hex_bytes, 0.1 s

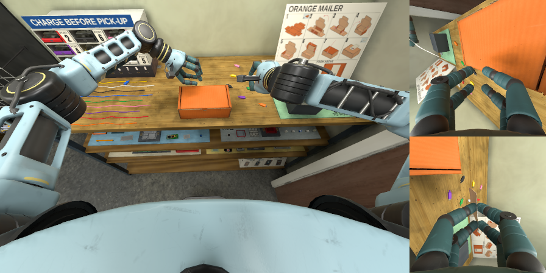R 179 316 412, 0 55 84, 0 -84 55, 0, tips 19 -7 131, 19 5 131, -19 6 131, -19 -6 131. L -31 381 484, 74 67 2, -67 74 6, 14, tips 18 15 131, 19 -15 131, -19 -15 131, -19 15 131. Base. Camera 1350, 0 88 48, 100 0 0

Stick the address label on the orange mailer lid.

9337EA81A7E6812804FFF800800800800800800800800800800800800800800800800800800E06800800800800800800800800800800800800800800800
